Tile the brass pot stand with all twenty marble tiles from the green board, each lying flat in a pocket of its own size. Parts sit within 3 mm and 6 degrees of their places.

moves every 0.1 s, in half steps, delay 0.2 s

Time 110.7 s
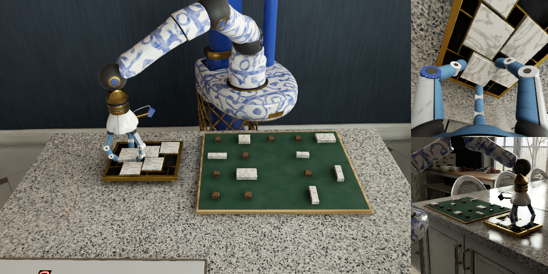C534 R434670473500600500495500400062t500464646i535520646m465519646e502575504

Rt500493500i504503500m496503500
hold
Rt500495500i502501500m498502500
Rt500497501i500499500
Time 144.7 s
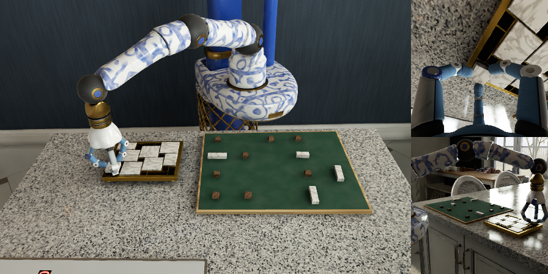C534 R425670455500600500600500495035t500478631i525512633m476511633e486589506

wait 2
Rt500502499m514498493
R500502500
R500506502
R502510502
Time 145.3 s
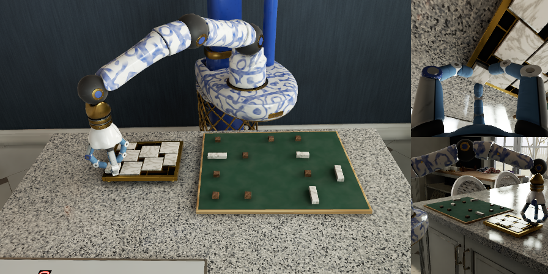C534 R425670455500600500600500495035t500478631i525512633m476511633e486589506

R502510500
R500506500
R500506500
R500506500
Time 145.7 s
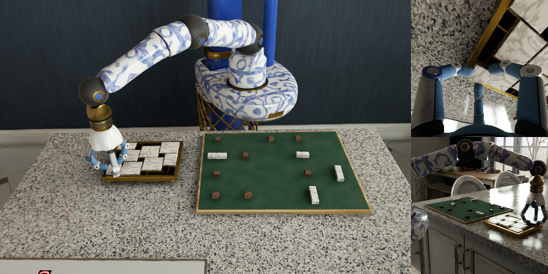C534 R425672455500600500600500495035t500478631i525512633m476511633e486589506

hold
Ri486498493
Rt500501499
hold
hold
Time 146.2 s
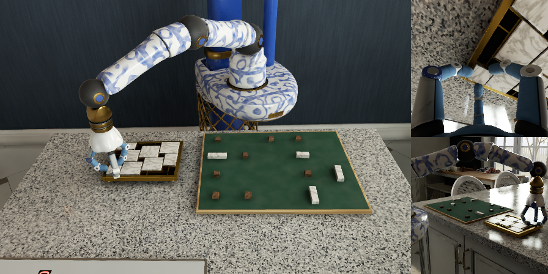C534 R425673455500600500600500495035t500478631i525512633m476511633e486590506

R500500500t500501500
R500502500i493499497m507499497
Rt500501500i499500500m501500500
Rt500499500i501501500m499501500
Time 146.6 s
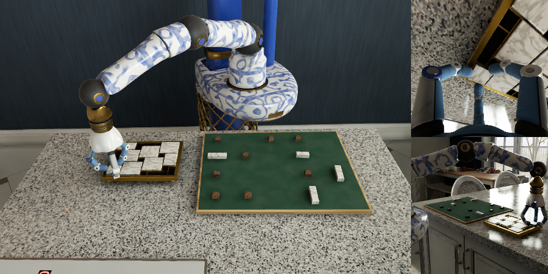C534 R425673455500600500600500495035t500478631i525512633m476511633e486590506

Rt500498500i502501500m498501500
Rt500497500i503501500m497502500
Rt500492501i505503502m495504501
Ri503503500m497503500
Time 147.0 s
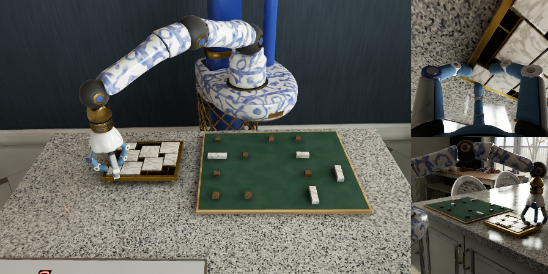C534 R425673455500600500600500495037t500476632i526513633m475512633e486590505

Rt500494501i501503500m498503500
Rt500497501
Rt500498501m500501500
hold
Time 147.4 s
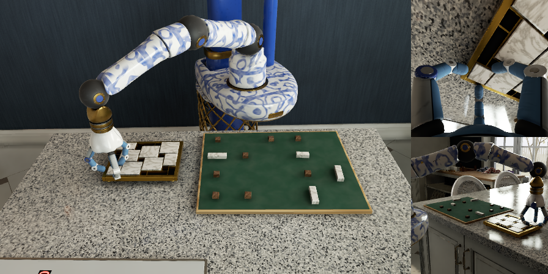C534 R425673455500600500600500495048t500469633i529516634m471516633e486590505

hold
R500490500
R502482500
R510472503
R523470506t500503499i498499499m503499499
R545472510t500508499i493496499m508496499
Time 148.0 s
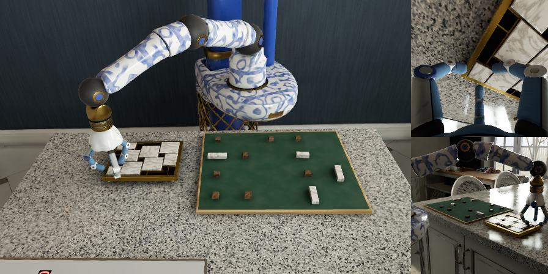C534 R425672455500600500600500495049t500467633i528516634m471516633e486589506

R567476515t500501500i499500500m501499500
R585486516t500501499i496498498m504498498e570432505
R597494519t500499500i497498500m503498500
R601500520t500507500i495497500m504498500
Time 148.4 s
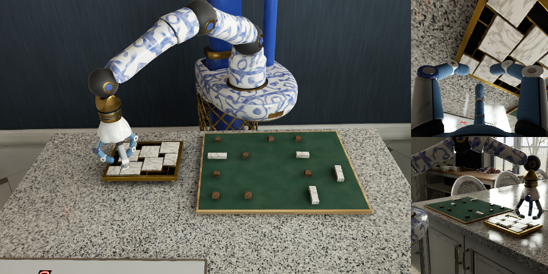C534 R434666457500600500600500495040t500473633i525514633m476514633e494578507

R601500520t500506500m504498500
R601500520t500505500i497498500m503498500
R601498520t500499499i498499499m502499499
R600500522t500502498i494497497m505497497
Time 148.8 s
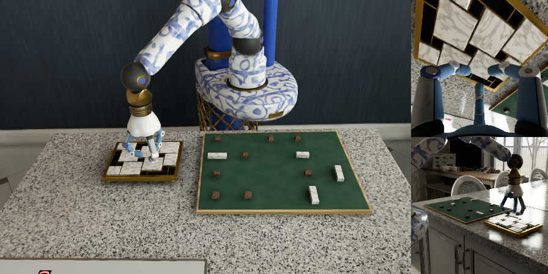C534 R454666462499600499600500495032t500476633i521512633m479512632e509565510

R600500522t500499500i499500500m501500500e560466524
R601500520502502498500t500502500i497498499m503498499
R599500518t500501501i502501501m498501502
R585508516i502501501
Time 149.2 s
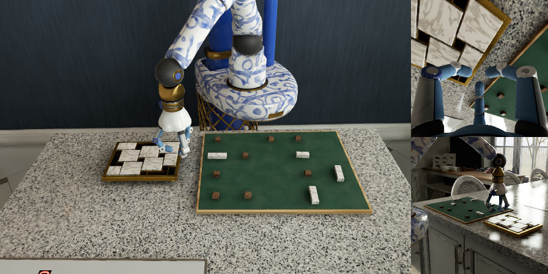C534 R475665467499600499600501495025t500477631i517510631m483510631e521556516

R567516515
R545522508
R528522505
R512514503
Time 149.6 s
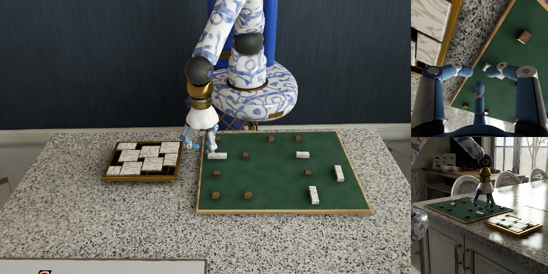C534 R493667470500600500600500494027t500478632i519511632m481511632e530551520

R504504500
R500500500
hold
hold
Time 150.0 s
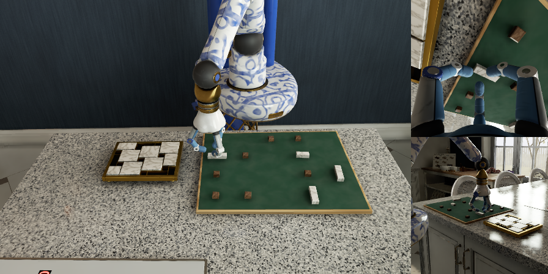C534 R497670471500600500600500494028t500478632i519511632m481511633e531551520

R500504500
R502510500
R502514500
R500514500
R498512500
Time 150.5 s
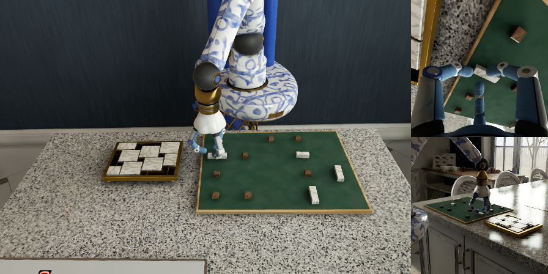C534 R497672471500600500600500494028t500478632i519511632m481511633e530552519

R498508500
R500504500
hold
hold
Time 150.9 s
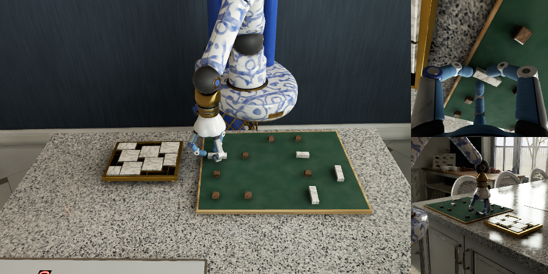C534 R497674471500600500600500494028t500478632i519511632m481511633e530553518

Rt500503500i498499500m502499500
Rt500505500i496498500m504498500
hold
Rt500504500i496497500m504497500
Rt500503500i496497500m504497500
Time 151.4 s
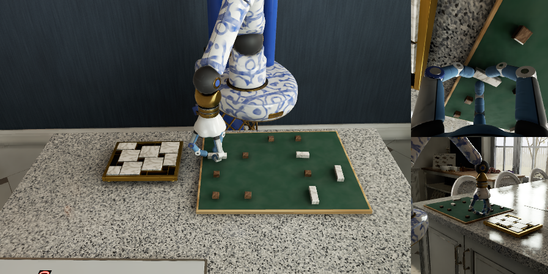C534 R497674471500600500600500494022t500482632i517510633m483510633e530553518

Rt500503500i496497500m504497500
Rt500500499i498499498m502499498
Rt500501498i495498496m505498496
Rt500503497i492497494m508497494
hold
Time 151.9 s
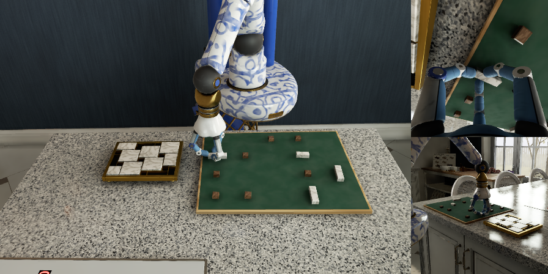C534 R497674471500600500600500494017t500484633i515508634m485508634e530553518

hold
hold
R500490500
R498482500
R490472497
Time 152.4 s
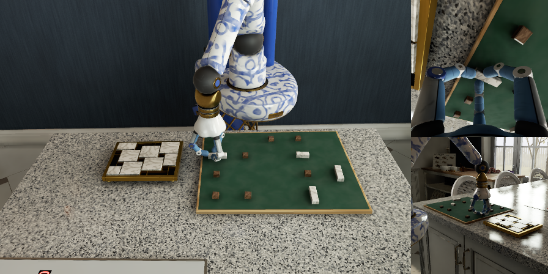C534 R497674471500600500600500494017t500484631i515508633m485508633e530553518

R479468492
R461468484
R442474476e481512484
R427484469
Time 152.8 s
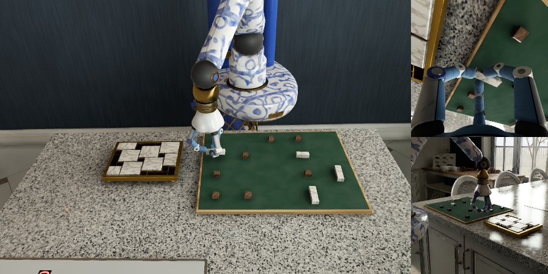C534 R495669470500600500600500494017t500484631i515508633m485508633e530552520

R417494464
R411500463
R411500463
R413500463498498502500
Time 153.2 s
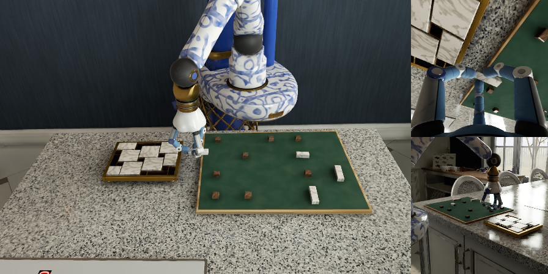C534 R481665464500600501600500494017t500484631i515508633m485508633e524556515

R417500466t500503499m509498494
R426502471
R442506476i491498494
R461514484e478534482
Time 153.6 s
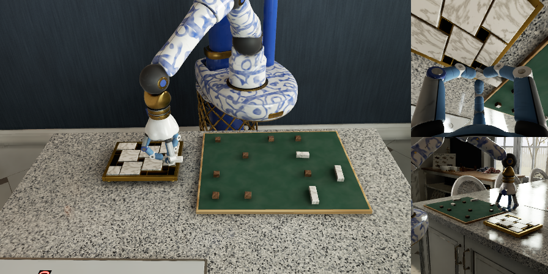C534 R463665456500600501600500495017t500484631i515508633m485508633e512565508

R477518490t500502499
R491516493
R496510500
R500506500
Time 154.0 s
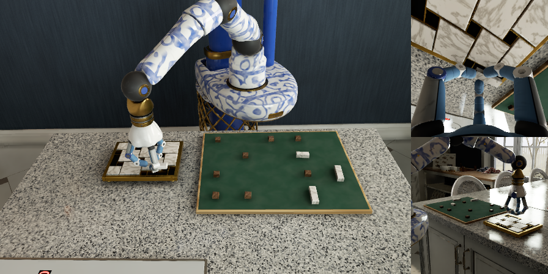C534 R454668452500600500600500495017t500484632i515508633m485508633e507573504

hold
R500500500
hold
hold
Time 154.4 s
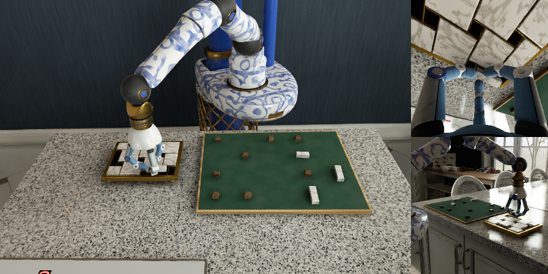C534 R453670452500600500600500495017t500484632i515508633m485508633e506573504

hold
R500504500
R502508500500502500500
R502510502
R500508502
R500508500
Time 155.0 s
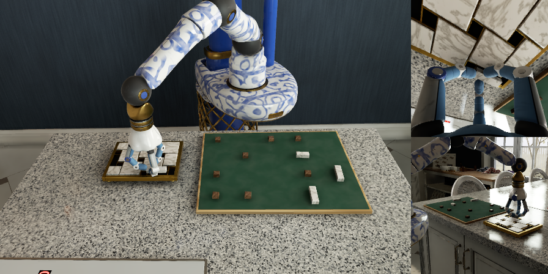C534 R453671452500600500600500494017t500484632i515508633m485508633e506574504

R500506498i490498494
hold
R500502502t500501500
hold
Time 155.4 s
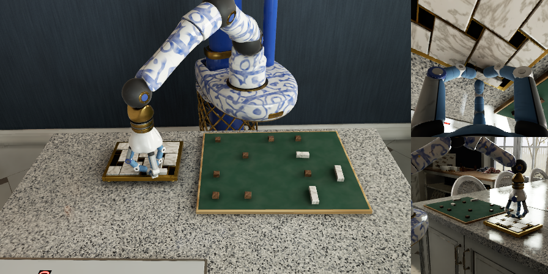C534 R453672452500600500600500494017t500484631i515508633m485508633e506574503

hold
Ri493498496m507498496
Rt500501500i497499499m503499499
Rt500499500i501500500m499500500
R500500500t500498500i501501500m499501500
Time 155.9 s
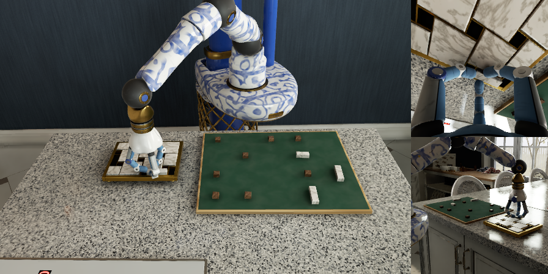C534 R453672452500600500600500494017t500484632i515508633m485508633e506574503

Rt500497500i502501500m498501500
Rt500496500i504502500m497502500
Rt500496500i503502500m497502500
hold
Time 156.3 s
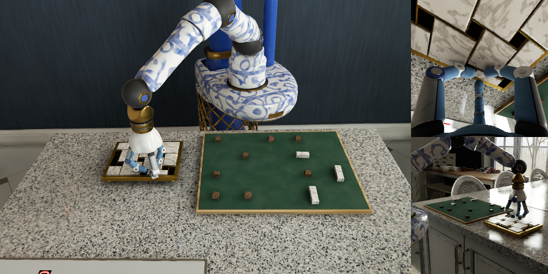C534 R453672452500600500600500494020t500482632i516509633m483509633e506574503

Rt500498501
Ri501501500
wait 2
R500490500
R502480500
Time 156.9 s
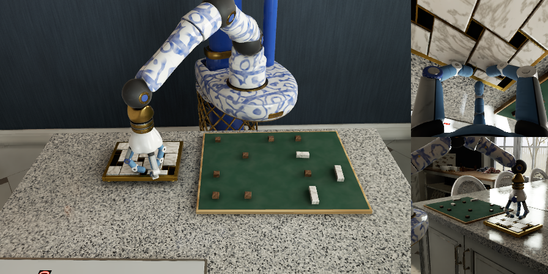C534 R453672452500600500600500494028t500478633i519511633m481510633e506574503

R512472501500506498500
R526472501500512498500
R552476499500522500500
R577484497502532500500
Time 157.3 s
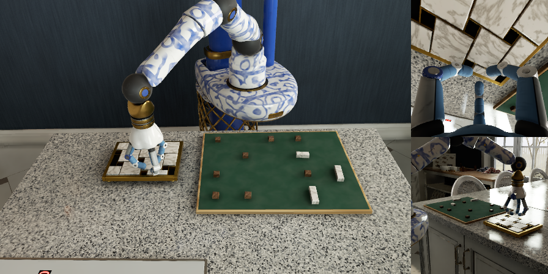C534 R455668452500600500600500491028t500478633i519511633m481510633e507573504

R599492496502538500500
R611498497502538498500e578472506
R617498497500538498500
R617500497500538500500
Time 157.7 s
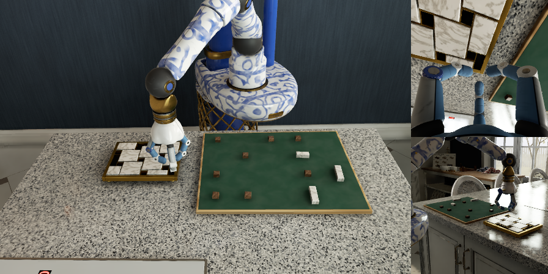C534 R472666452500600500595500469028t500478633i519511633m481511633e517566506

R617500497502538498500
R617500495502538498500
R617500495502538498500e573492515
R617500497500538498500e573494515
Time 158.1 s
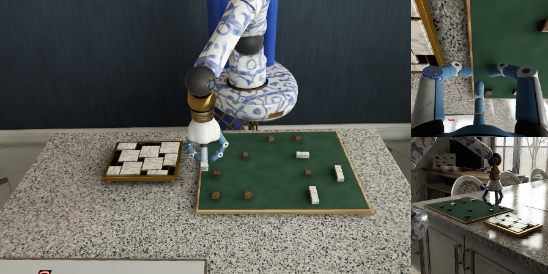C534 R496665451500600500583500444028t500478633i519511633m481511633e533561509

R617500497500538498500
R617500497502538498500
R617500497502538498500
R617500497502538500500
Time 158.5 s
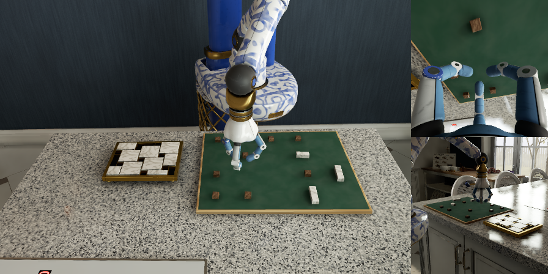C534 R520665451500600500564500423028t500478633i519511633m481511633e548559512

R617500497500538500500
R617500497500538498500e564516520
R617500497500538498500
R617500497500538498500
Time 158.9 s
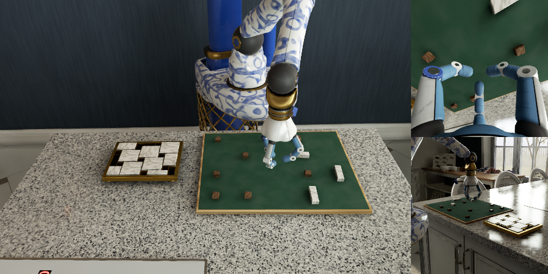C534 R545665450499600500540500408028t500478633i519511633m481511633e561560517

R617500497500538498500
R613500499502538498500
R597508499502538498500
R577516497500538500500
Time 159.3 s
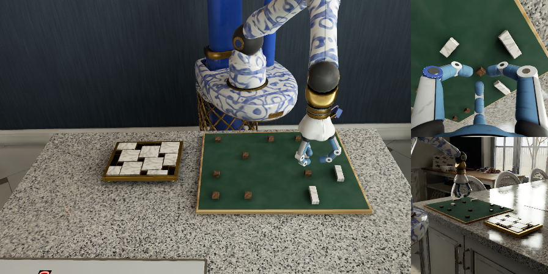C534 R569665450500600500513500401028t500478633i519511633m481511633e574564521

R553522497500528500500e534528503
R530522499500518498500e522522500
R514514501
hold
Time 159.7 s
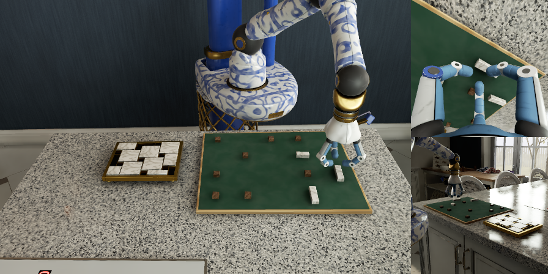C534 R584669449499600501490501400028t500478633i519511633m481511633e583570522

R500500500
hold
hold
R498504500
R498510498
